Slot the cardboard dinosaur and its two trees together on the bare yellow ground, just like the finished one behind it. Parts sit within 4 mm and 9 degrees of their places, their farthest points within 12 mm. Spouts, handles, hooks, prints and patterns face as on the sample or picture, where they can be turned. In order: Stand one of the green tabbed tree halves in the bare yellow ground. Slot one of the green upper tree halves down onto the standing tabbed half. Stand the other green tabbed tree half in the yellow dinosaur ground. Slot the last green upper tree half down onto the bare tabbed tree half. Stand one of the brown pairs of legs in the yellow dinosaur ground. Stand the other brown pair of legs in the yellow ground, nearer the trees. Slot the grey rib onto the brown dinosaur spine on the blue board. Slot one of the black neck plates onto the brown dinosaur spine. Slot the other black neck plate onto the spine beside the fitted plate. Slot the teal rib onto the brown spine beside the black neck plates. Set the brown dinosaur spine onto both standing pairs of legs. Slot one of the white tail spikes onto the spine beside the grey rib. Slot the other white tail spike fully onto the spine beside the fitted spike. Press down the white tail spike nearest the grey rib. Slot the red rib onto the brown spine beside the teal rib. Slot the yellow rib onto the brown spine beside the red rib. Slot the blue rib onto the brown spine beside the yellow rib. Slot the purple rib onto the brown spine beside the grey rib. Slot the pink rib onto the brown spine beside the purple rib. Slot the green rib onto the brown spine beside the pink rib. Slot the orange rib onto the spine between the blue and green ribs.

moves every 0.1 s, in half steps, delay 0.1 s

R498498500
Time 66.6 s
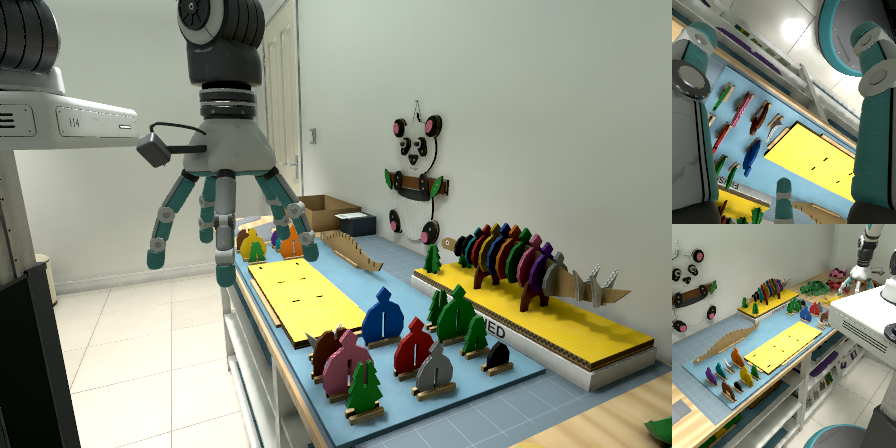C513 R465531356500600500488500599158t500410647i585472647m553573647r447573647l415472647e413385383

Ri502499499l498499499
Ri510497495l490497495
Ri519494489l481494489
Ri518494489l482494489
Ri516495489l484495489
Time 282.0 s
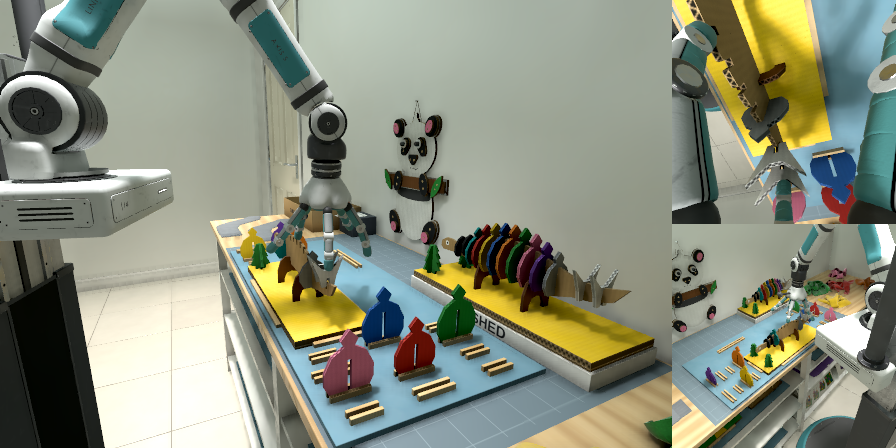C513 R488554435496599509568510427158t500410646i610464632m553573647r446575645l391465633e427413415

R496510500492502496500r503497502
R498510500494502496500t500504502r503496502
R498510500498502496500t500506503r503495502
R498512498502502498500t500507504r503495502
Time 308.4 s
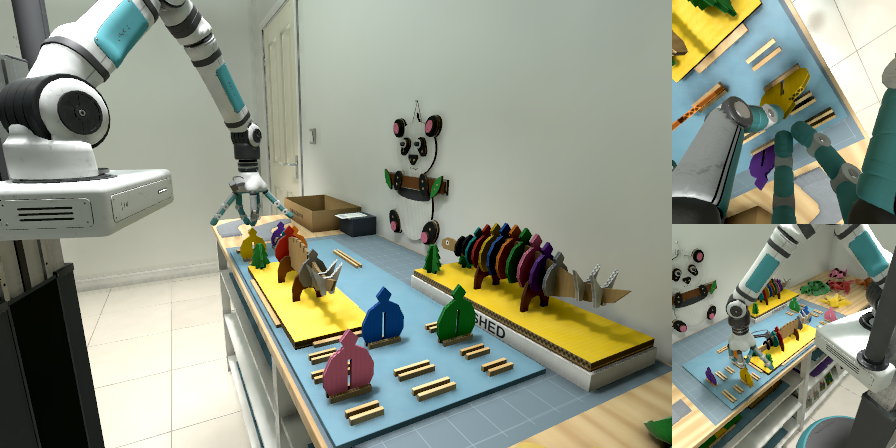C513 R431559521500600500460500591013t500485646i612463630m509512646r491512647l388464630e404421458

R498518498
R498516498t500501501m499499501r501499500l499500499
R498512498t500504501m497497501r503496500
R500506498t500505500m497496500
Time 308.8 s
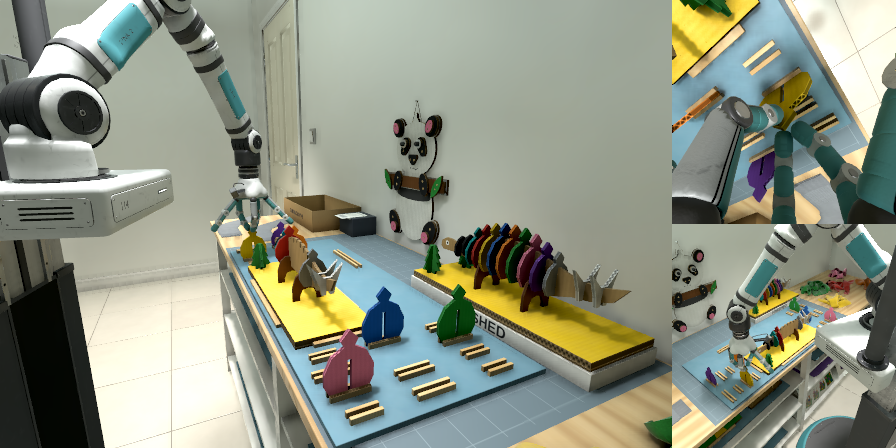C513 R430564521500600500460500591013t500485646i612463630m509512646r491512647l388464630e405423460

Rt500506500m496495500r504496500
Rt500506499m496494500r504495500
Rt500502499m497497499r502498499
Rt500510493i498501502m494492493r506492493l500500499
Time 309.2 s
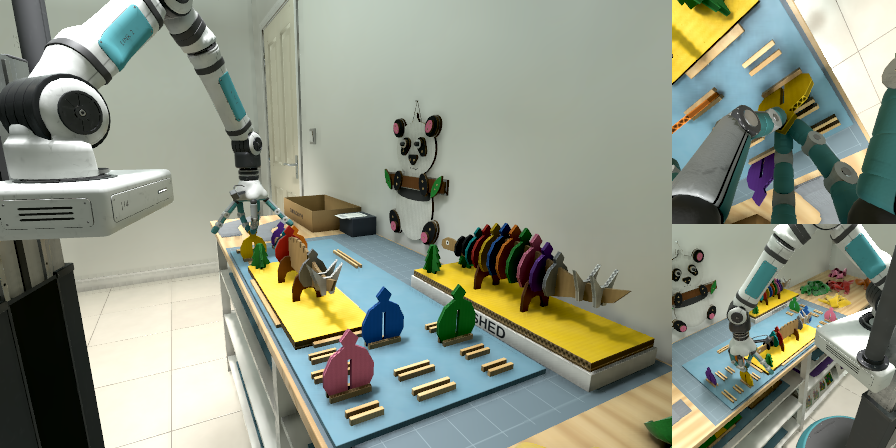C513 R431565521500600500460500591005t500490648i612463630m507509649r493509648l389464631e405423461

Rt500518487i494502505m489486487r511486487l502500502
Rt500524483m487482484r514483485l505501504
R498496498t500522484i494502505m487483485r513483486l506502505
R498488498i494502505l506502505
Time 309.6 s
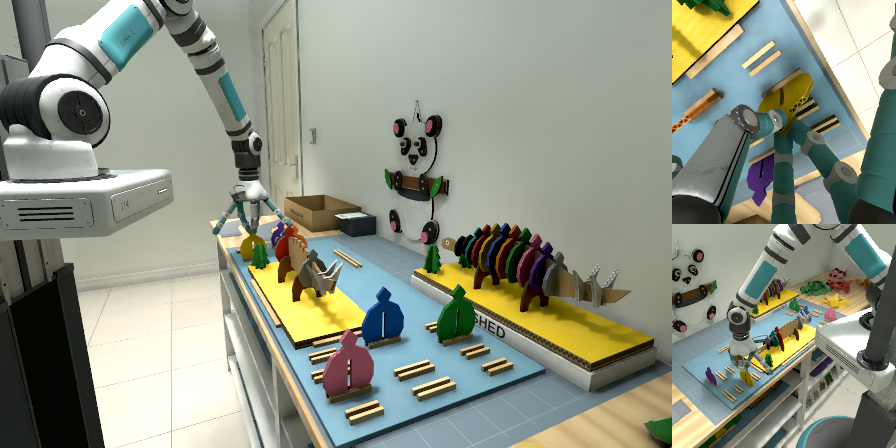C513 R431565521500600500460500591002t500491646i608465633m506507647r494507646l392465634e405423461

R500474498i494502505l506502505
R500452498i494502504
R502430494i494502504m488483486
R513412476i493502504
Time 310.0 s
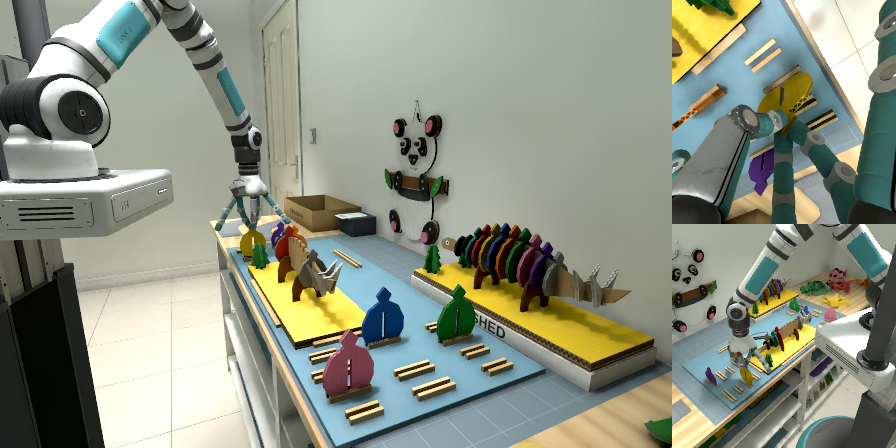C513 R431559521500600500460500591002t500491646i601467639m506508647r494507646l399467639e404421458

R529402453i493502504
R542408431
R553420414i495502503
R561432406
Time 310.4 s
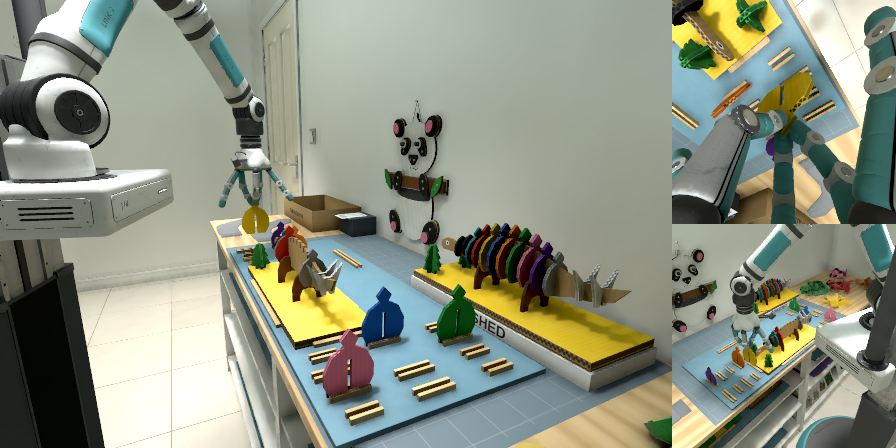C513 R437540512500600501460499591002t500491646i594469643m506507647r494507646l400467640e401410443

R563440402
R565446400
R567448398
R565456398
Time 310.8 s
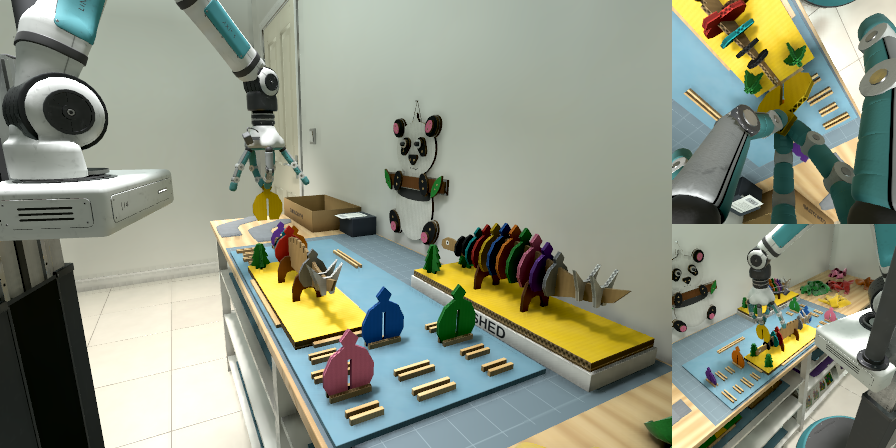C513 R450526491500600501460499591002t500491646i591471645m506507647r494507646l400467640e398404426

R563466402
R555488414
R544512433
R527538457
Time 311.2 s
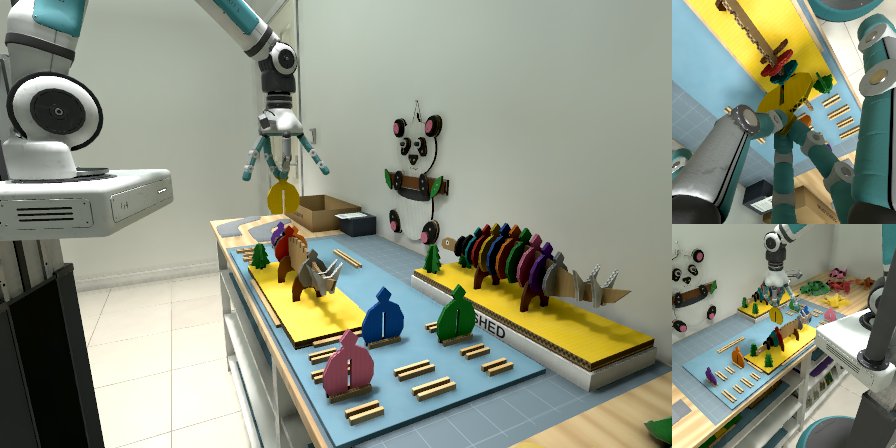C513 R464519470500600501460499591002t500491646i590471645m506507647r494507646l400467640e396402417

R513552478
R504546490
R500530496
R498512498t500522484m488484487
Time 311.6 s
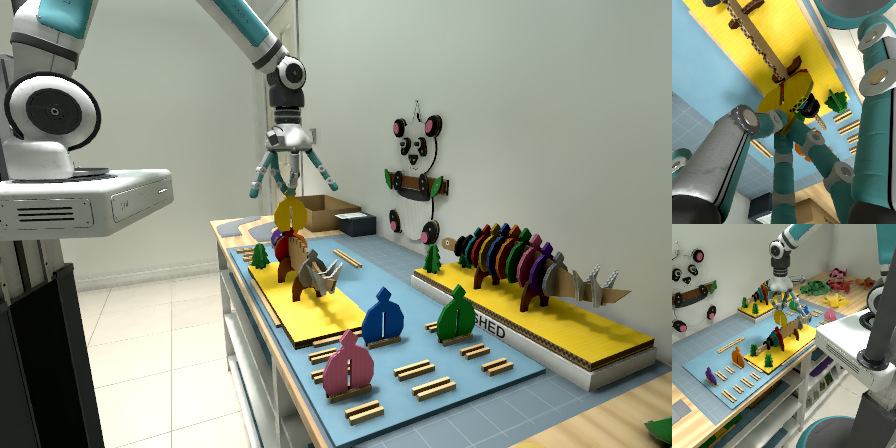C513 R468529464499600500460500591002t500491646i590471645m506507647r494507646l400467640e402403419

hold
hold
hold
R498500498
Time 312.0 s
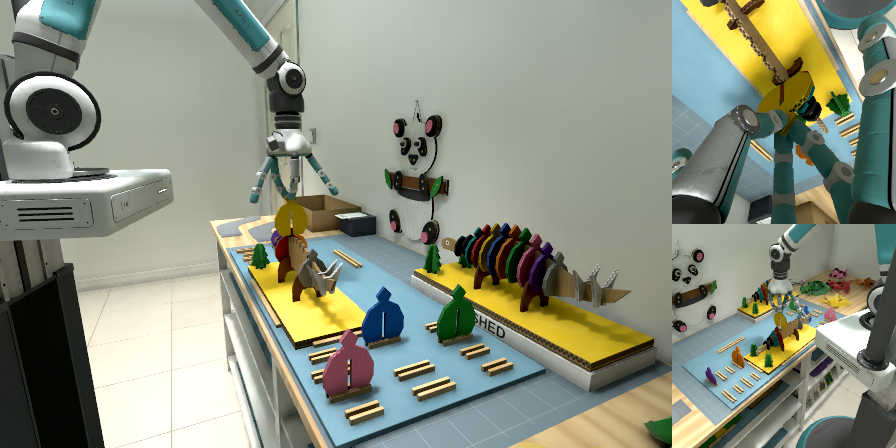C513 R468530464500600500460500591002t500492646i590471645m506508647r494507646l400467640e403403420

R498502498502500498500
R496504498
hold
R498502498
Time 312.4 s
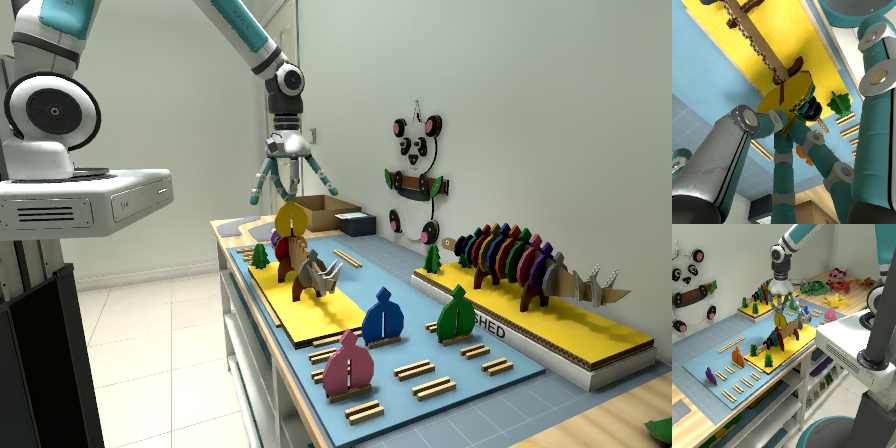C513 R467531465501600501460500591002t500492646i590471645m506508647r494507646l400467640e402403420

R500502498
R500504498
R498508496
R498510496
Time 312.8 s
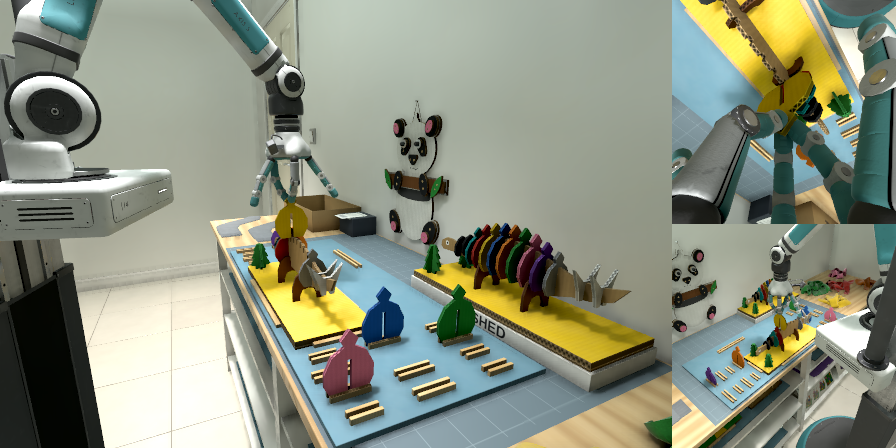C513 R468532465501600501460500591002t500492646i590471645m506508647r494507646l400467640e403404420

R498510498
R498512498
R498514498
R498514496
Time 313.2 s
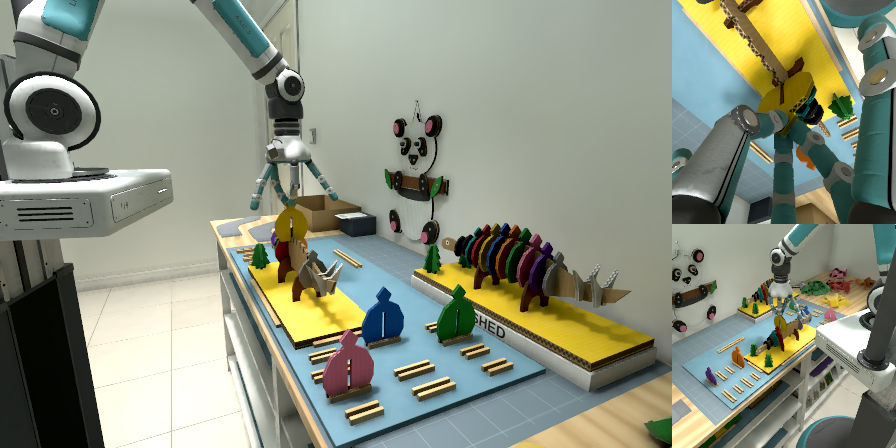C513 R468534465501600501460500591002t500492646i590471645m506508647r494507646l400467640e404404421

R498512496
R500512498
R500512498t500523483
R498512498
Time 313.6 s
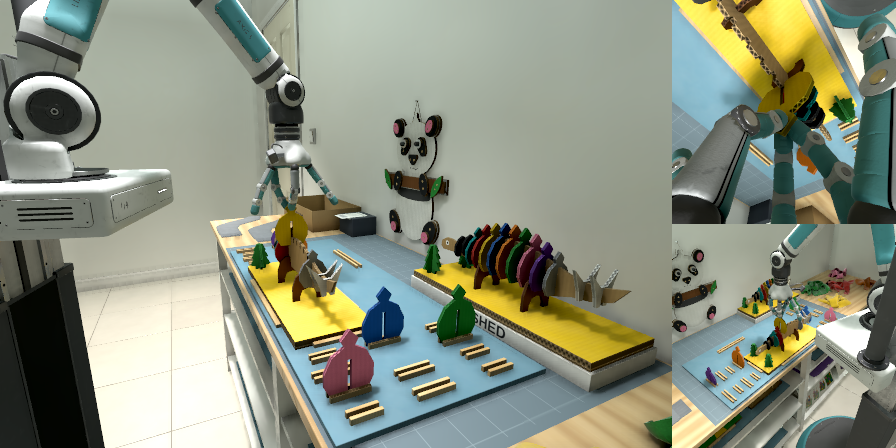C513 R468537465501600501460500591002t500492646i590471645m506508647r494507646l400467640e406405422

R498512496
R500512496
R500512498
R500512498502500502500
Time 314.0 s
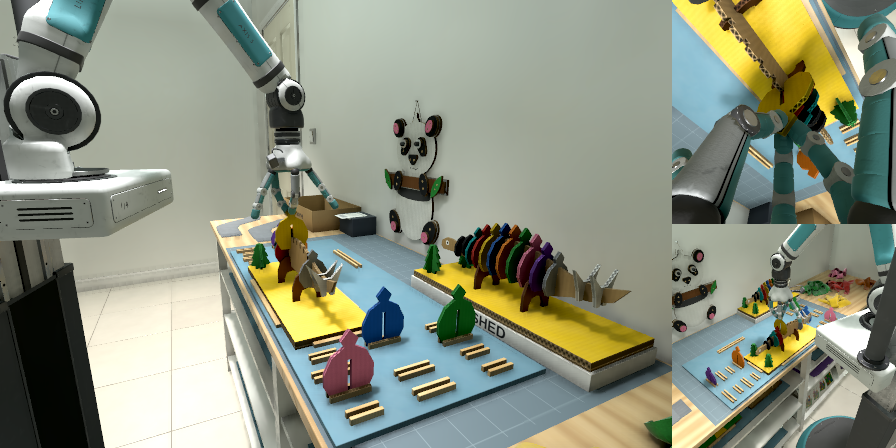C513 R468539464501600501460500591002t500492646i590471645m506508647r494507646l400467640e407405423

R500512498
R500512496
R498512498
R498512498
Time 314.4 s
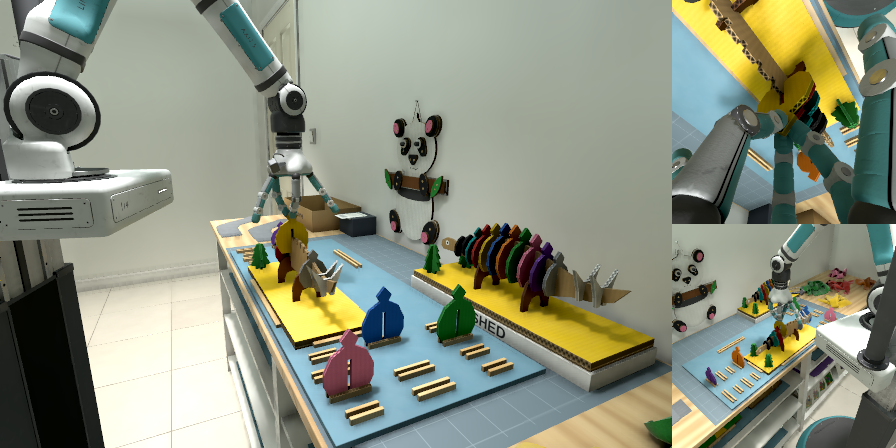C513 R468542464500600501460499591002t500492646i590471645m506508647r494508646l400467640e409406424

R498512498
R498512498
R498512498
R498512498m488485488
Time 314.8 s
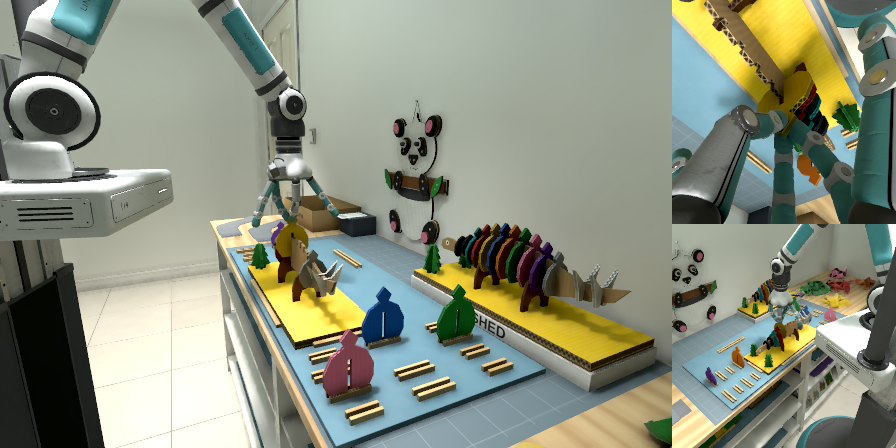C513 R468544464500600501460499591002t500492646i590471645m506508647r494508646l400467640e410407424

R500512498
R500512498
R498512498
R498512498
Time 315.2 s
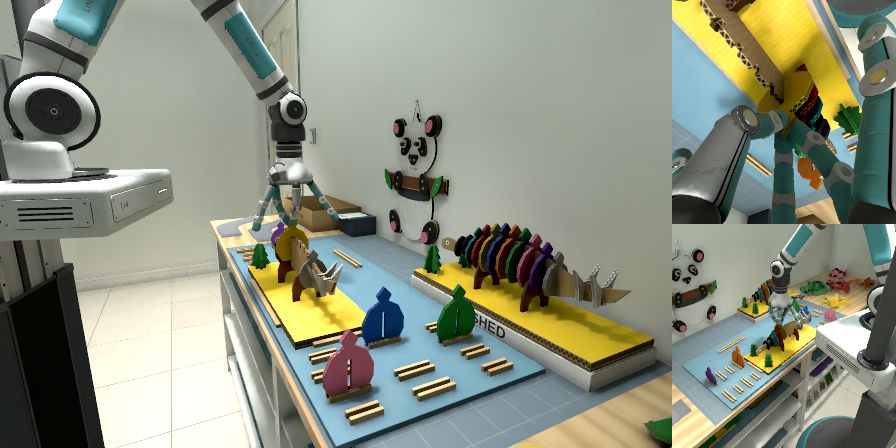C513 R468546464500600501460499591002t500492646i590471645m506508647r494508647l400467640e412408426

R498512498
R498512498
R498514498
R498514498
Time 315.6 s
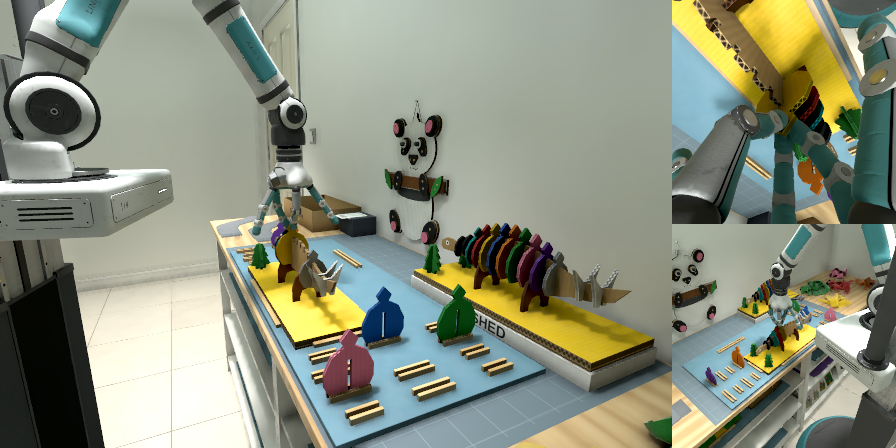C513 R468549464500600501460499591002t500492646i590471645m506508647r494508647l400467640e413408426

R498512498
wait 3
R498500498t500512492m494492494r507491494
R498498498t500500501m500499500r500499500
Rt500499500m500501500r500501500
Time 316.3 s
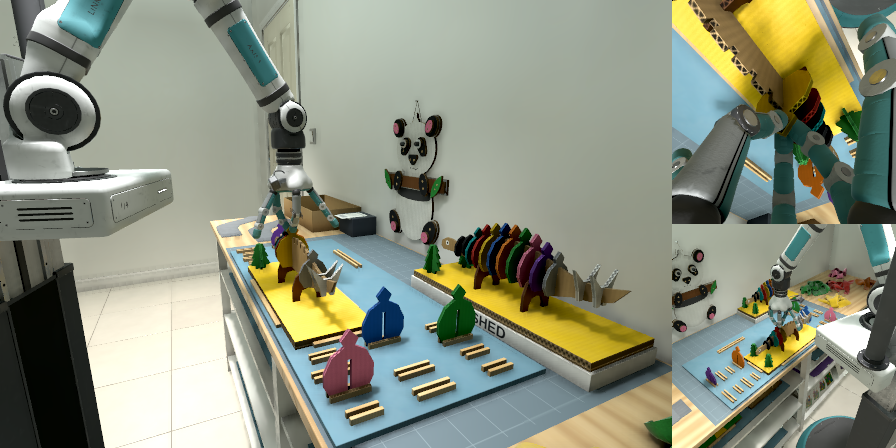C513 R468550465500600501460499591003t500492646i590471645m506508647r494508647l400467640e414409427

Rr500500499
Rt500500499m500500499r500500499
Rt500499499m500500499r500501499
Rt500497499m502502499r498502499
Rt500496500r498502500
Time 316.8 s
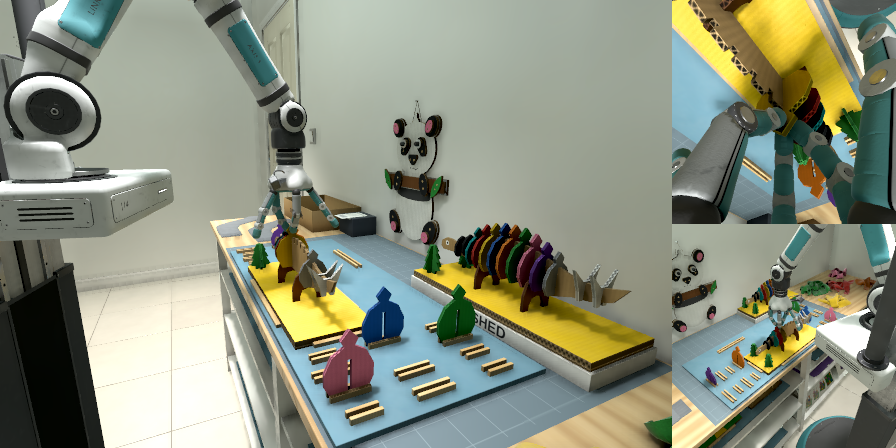C513 R468550465500600501460499591007t500489646i590471645m507510647r493510647l400467640e414409427

R498496498t500497500i501500499l499500499
R498488498t500499500i503499499m501502500
R500478496t500501500l498499499
R502464494t500500501i510497494l494498496
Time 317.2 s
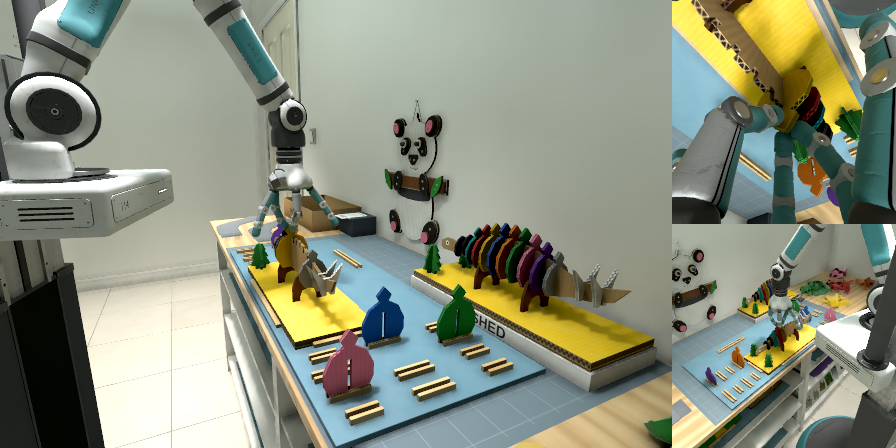C513 R468549465500600501460499591013t500486646i593470644m509512646r491511647l400468639e414409427

R506456488i513495491l491497493
R519466469i513496491
R534482449t500499500i510497492
R550500430i507498494l496499496
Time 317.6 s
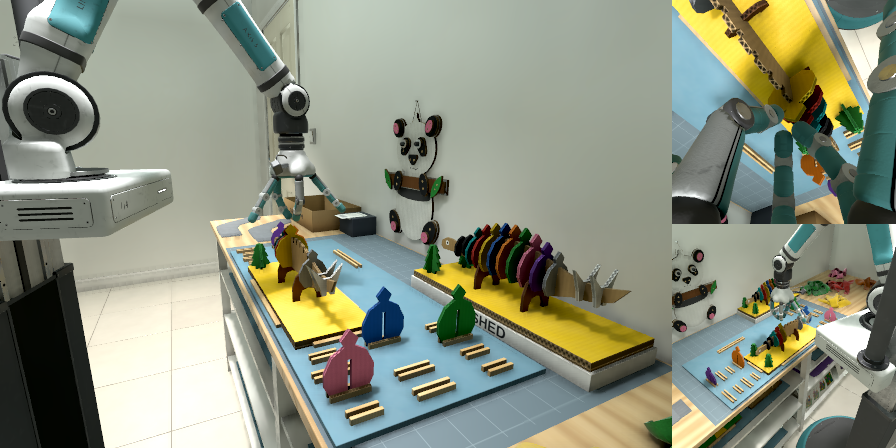C513 R471542460500600502460498591013t500486647i606466635m509513646r491511647l391465633e410406423

R561512416498500500500l496499497
R567518406
R569520402l497499497
R567522400i504499496
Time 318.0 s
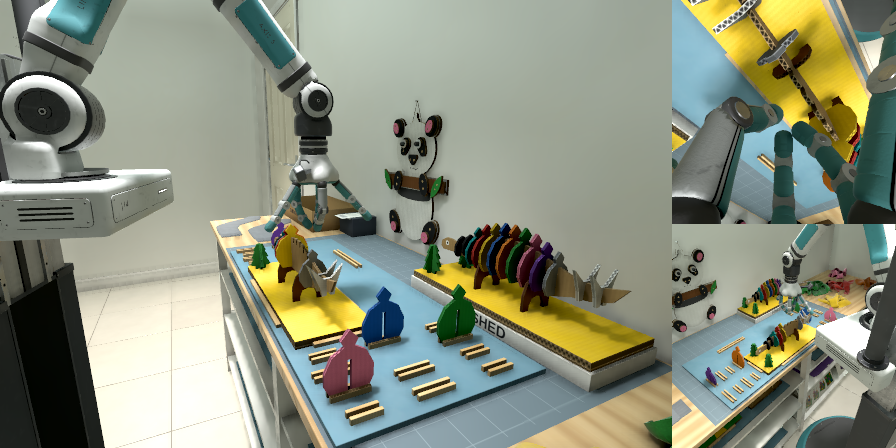C513 R485544441499600501460499591014t500485646i609465633m509513646r491511647l389464630e417408418

R569522402
R569520402498500498500
R569520402i504498496
R565520406
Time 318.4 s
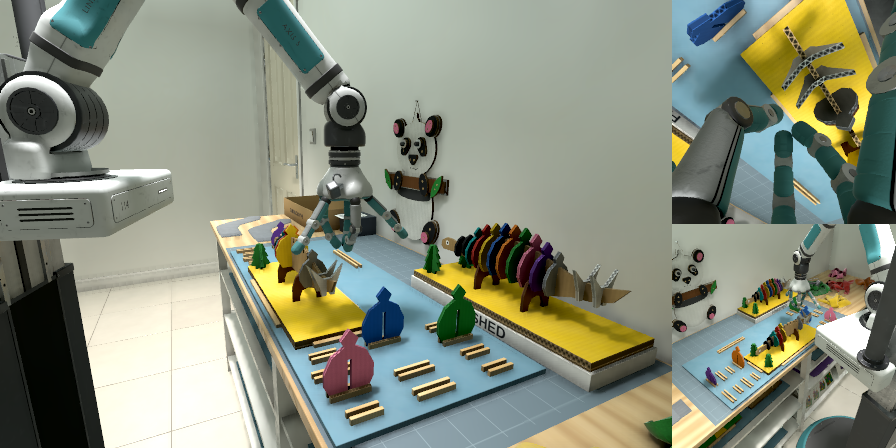C513 R500549420499600501460499591014t500485646i609465633m509513646r491511647l388464629e428413412

R561518412
R550518428498500498500
R536518447i504499496
R521516467
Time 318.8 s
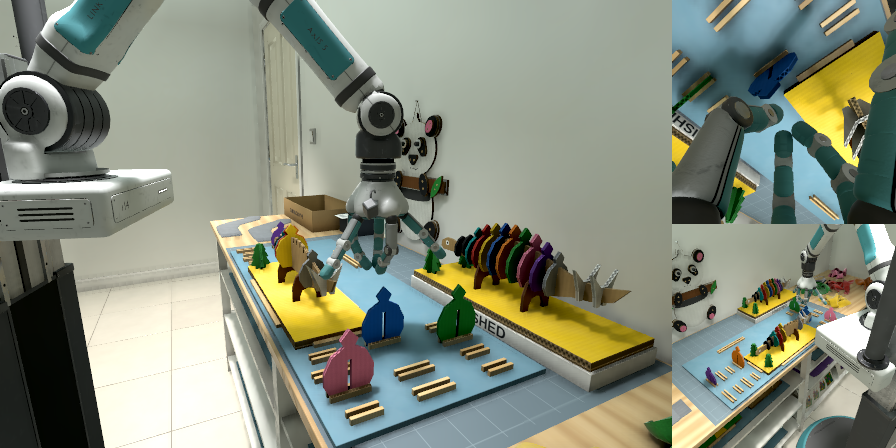C513 R513554403499600501459499591014t500485646i610464631m509513646r491511647l388464629e438420404

R509514484
Ri503499497
hold
hold
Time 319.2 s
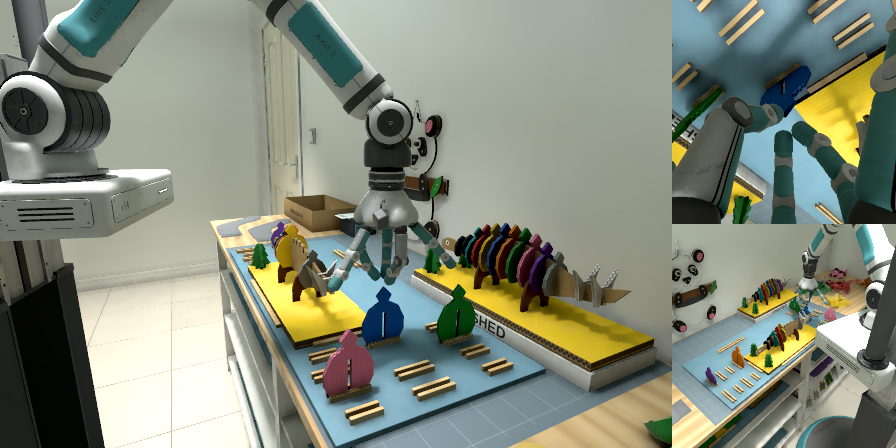C513 R515557399500600500460500591014t500485646i611464631m509513646r491511647l388464629e442423402

hold
R498500500
hold
hold
R498498500
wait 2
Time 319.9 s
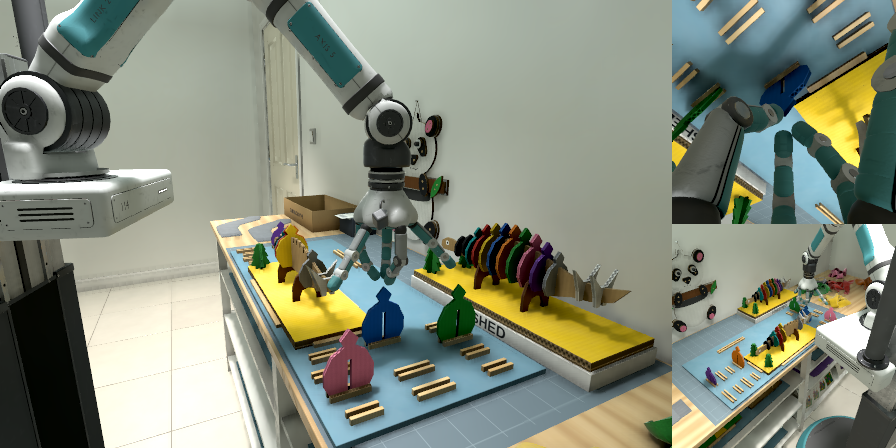C513 R515557400500600500460500591014t500485646i612464630m509513646r491511647l388464629e442423403

R498504500
R498512500
R498518498
R498520498
R498520498
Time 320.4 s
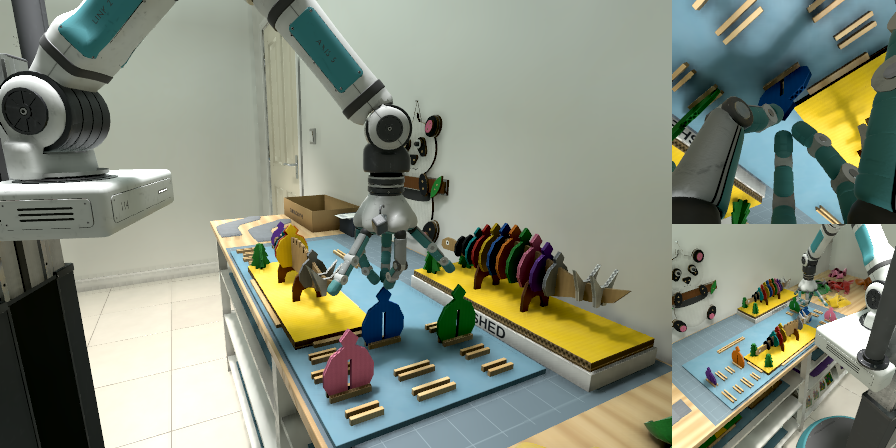C513 R515559400500600500460500591014t500485646i612464630m509513646r491511647l388464629e443425403

R498518500t500501500i501500499m499499500r502499500
R498512500t500505500m497496500r503496500
R498504498r503496500
R498500498t500505500i502499498m497496500r503495500
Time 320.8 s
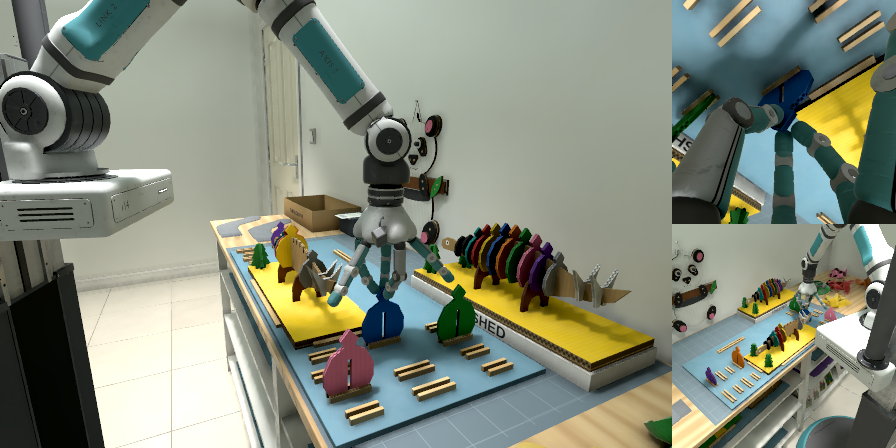C513 R515563400500600500460500591011t500486646i611464631m508512647r492511647l388464629e445427403

Rm497495500r503496500
Rt500499500m496495500r501499499
Rt500505497m497496497r504495496
Rt500515491i499500501m492490491r509489491l504501504
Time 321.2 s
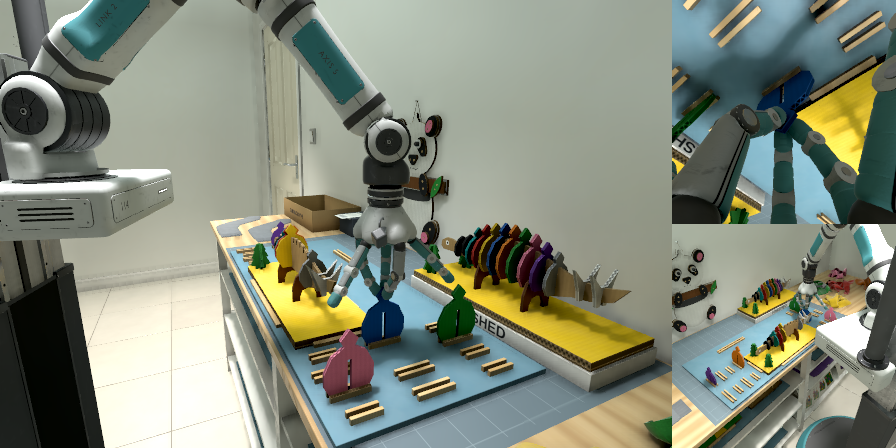C513 R515563400500600500460500591005t500489648i612464630m507508648r493508648l388464629e445427403

Rt500522485i496502504m488485486r514483486l506502505
Rt500523484i493503506m487483485r514482485l506502505
R498490500i492503506l506502505
R498478500i493502505l506502505
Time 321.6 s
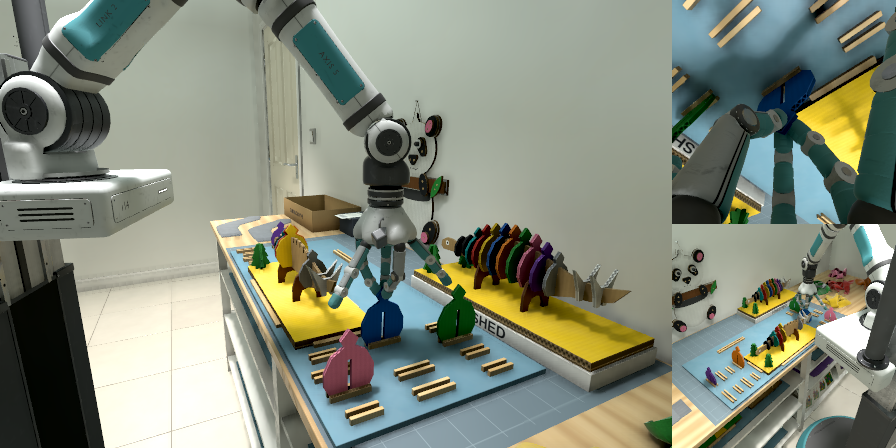C513 R515564400500600500460500591002t500491646i608465633m506507647r494507647l393465634e445427403

R498458498i494502504m487484486r514482485l506502505
R498440498i493502504l506502504
R496420500
R492406506i493502504
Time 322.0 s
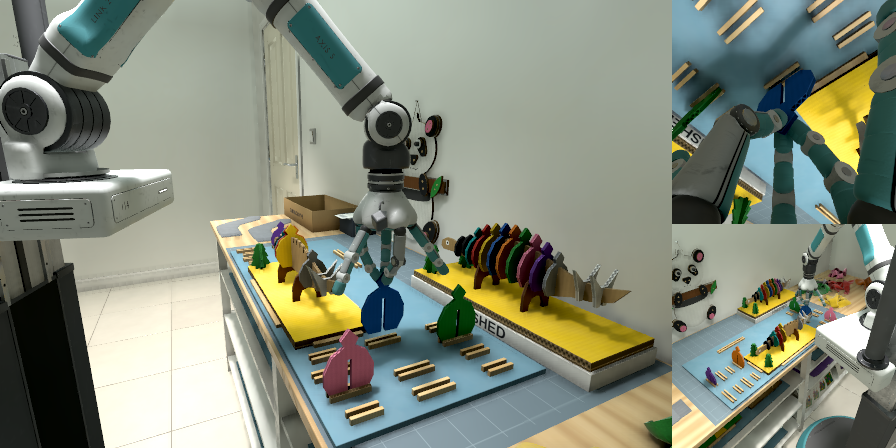C513 R515555400500600500460500591002t500491646i600468640m506507647r494507647l399467639e441423403

R483402521i493502504l504501502
R469406537i494502503l505502503
R454422558
R442438574i497501501l505501502
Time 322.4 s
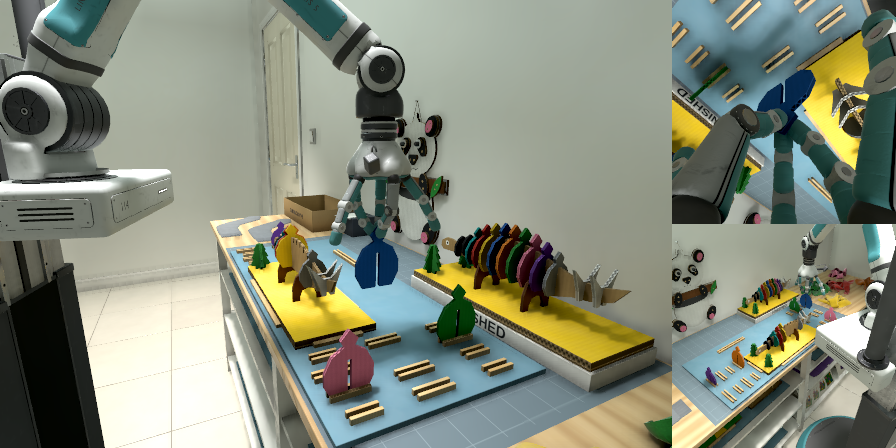C513 R512535405500600500460500591002t500491646i592470644m506507647r494507647l404469642e428413405

R435456584
R429472590l503501501
R427486592m487485487r514481484l503501501
R427494592
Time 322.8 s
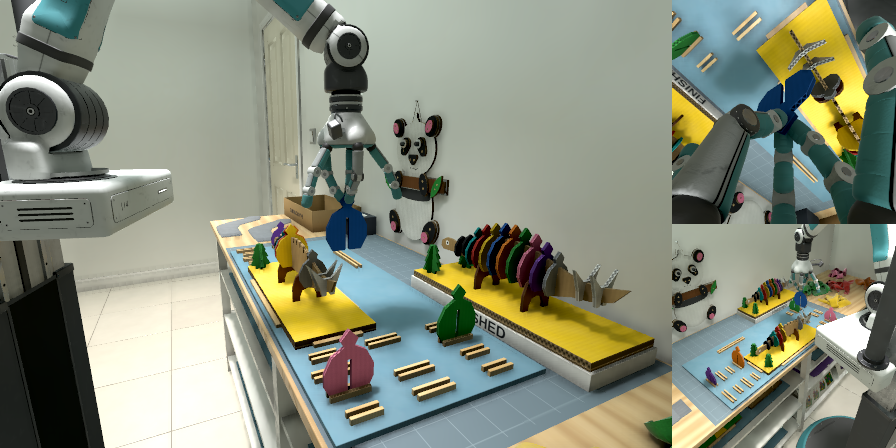C513 R498525423500600499460501591002t500491646i589471645m506507647r494507647l409470644e413406410

R425496592
R427496590
R431498584
R438502576
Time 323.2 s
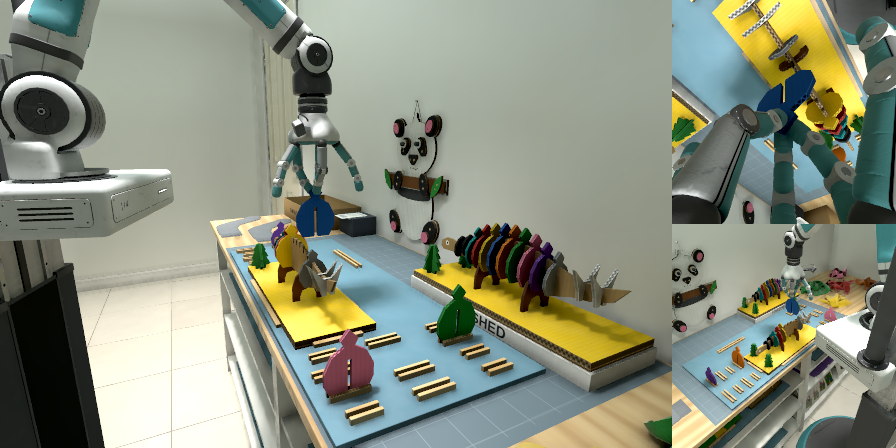C513 R482524444500600499460501591002t500491646i589471645m506507647r494507647l411471645e404403414

R452508562
R463514543
R479518523
R492516506
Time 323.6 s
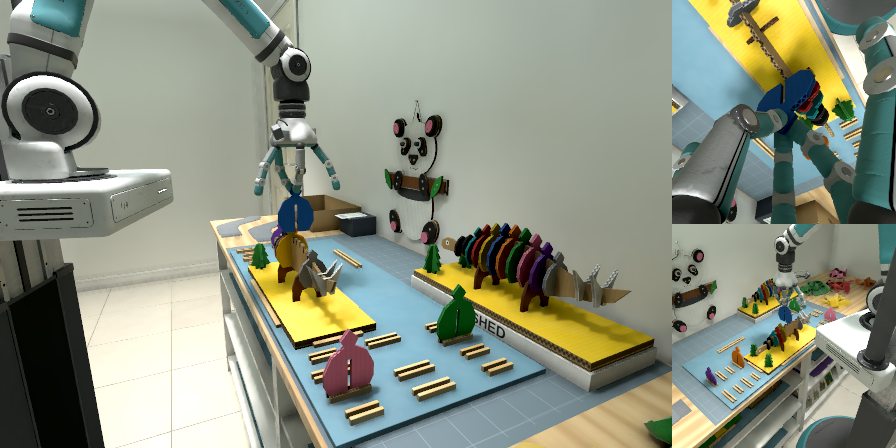C513 R471526458500600499460501591002t500491646i589471645m506507647r494507647l411471645e400402416

R498510500
R500502498
hold
hold
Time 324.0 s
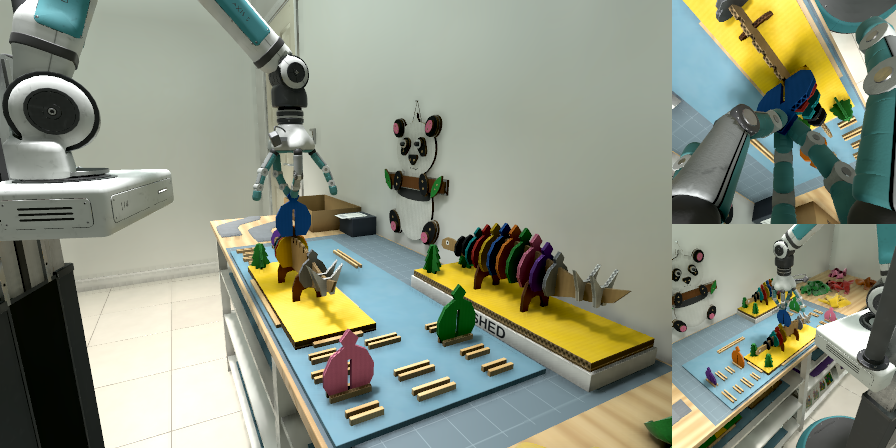C513 R470528459500600500460500591002t500491646i589471645m506507647r494507647l411471645e401403417

hold
Rm488486488r515481483
R498498496
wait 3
R498500496502498498500
R494500494506498494500
R494500492506498494500
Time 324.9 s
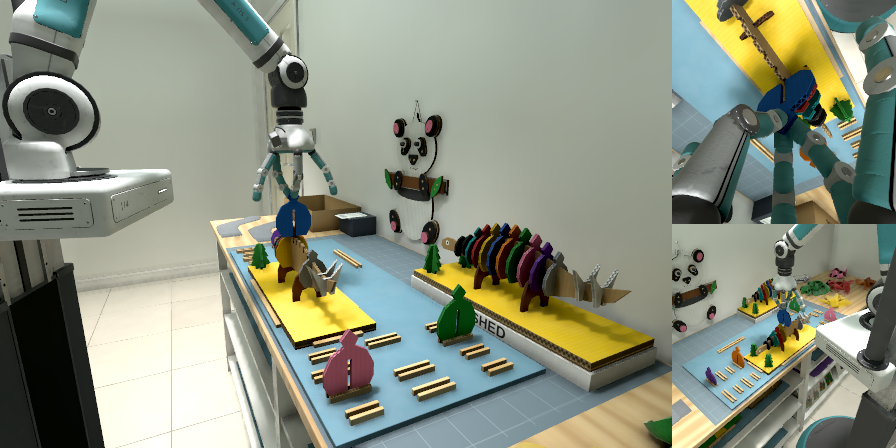C513 R470529459501600501459500591002t500491646i589471645m506507647r494507647l411471645e401403417

R496502494
hold
hold
R498502498
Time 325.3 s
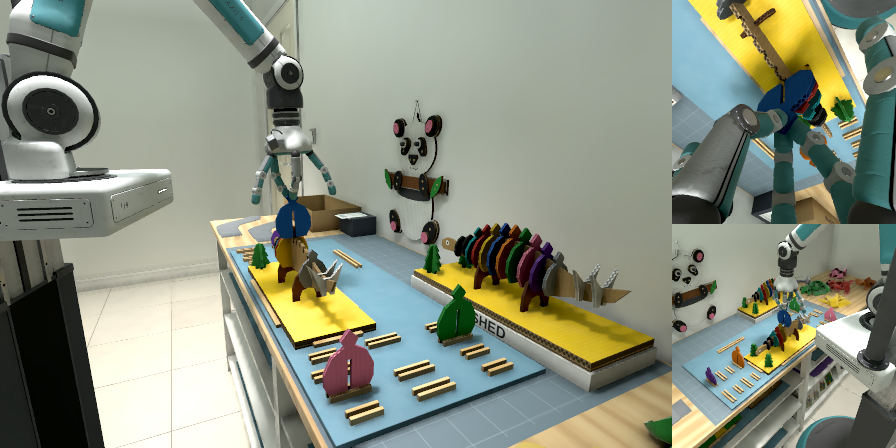C513 R469529458503600503458499591002t500491646i589471645m506507647r494507647l411471645e399402416

R498508498
R498510498
R500510498
R500510498
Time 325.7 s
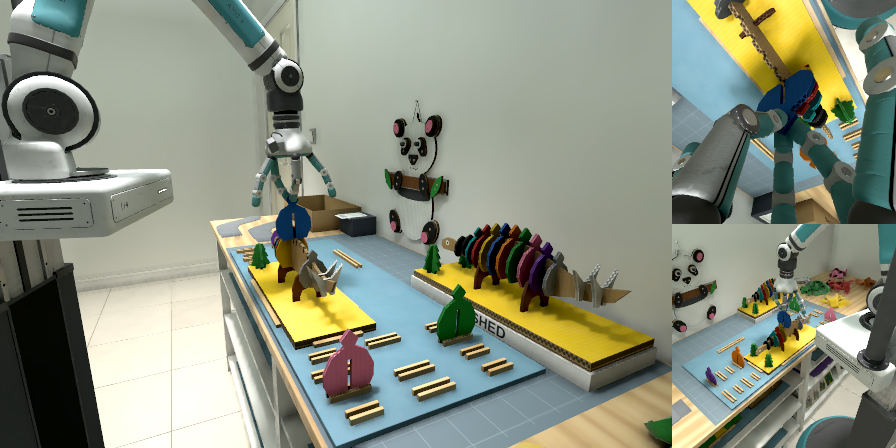C513 R469531458503600503458499591002t500491646i589471645m506507647r494507647l411471645e400402416

R500512498
R498512498
R498512496t501522485m488487489r516480482
R498512496
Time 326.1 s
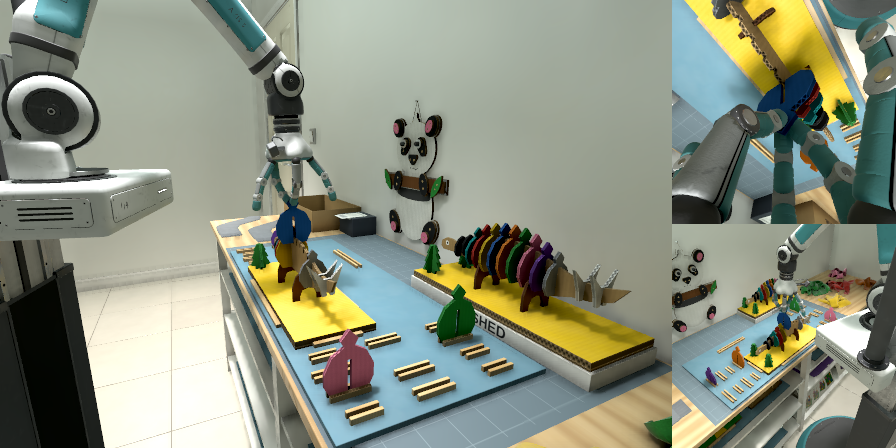C513 R469533459503600503458499591002t500491646i589471645m506507647r494507647l411471645e402403417

R500514498
R500514498
R500512498
R500512498500500502500
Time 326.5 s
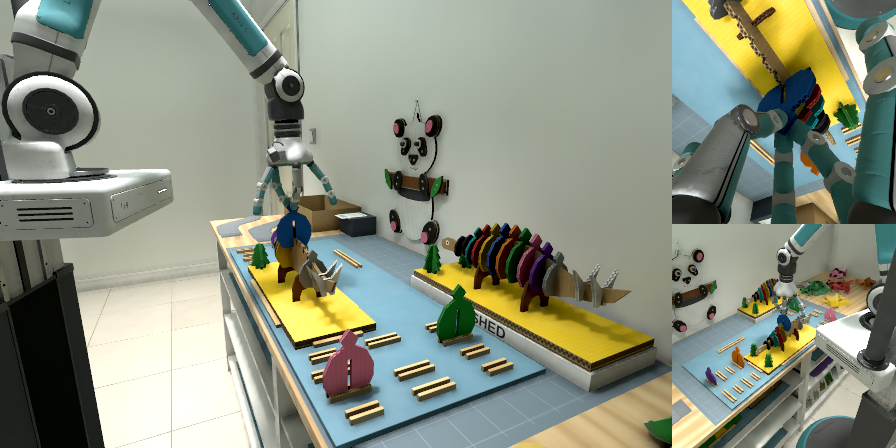C513 R470535458503600503458499591002t500491646i589471645m506507647r495507647l411471645e403403418

R500512498
R500512498
R500514498t501522484
R500514498498500502500t501522484
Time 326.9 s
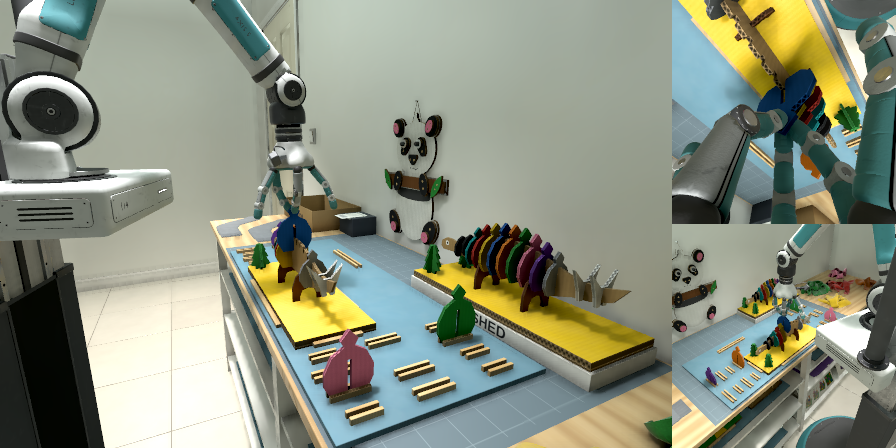C513 R470538459502600503458498591002t500491646i589471645m506507647r495507647l411471645e405404419

R500512500t501522484
R500512500t501522484
R500512498t501521484
R500512496t501521484r516479481
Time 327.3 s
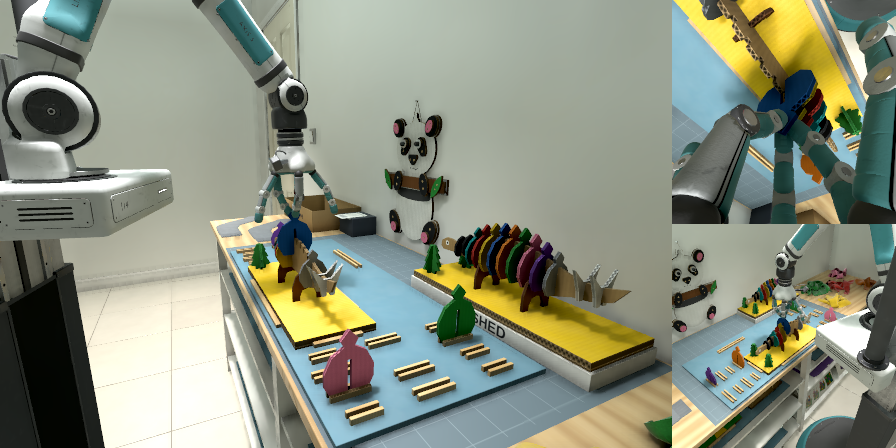C513 R470540459501600502458499591002t500491646i589471645m506507647r495507647l411471645e407405421

R500512496t501521485m488487489
R498514498t501521485
R498514498t501521485
R498514498t501521485
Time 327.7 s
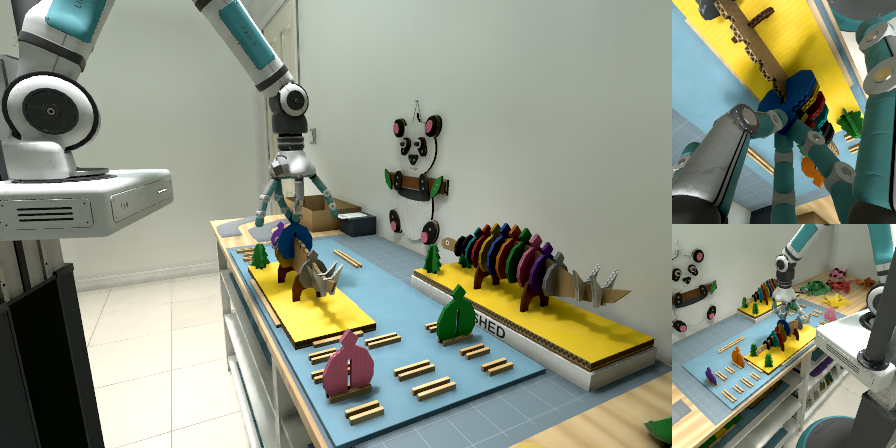C513 R470542459501600502458499591002t500491646i589471645m506507647r495507647l411471645e409406422

R498512496t502521485m488488490
R498512496t502521485
R498512496t502521485
R498512498t502521485
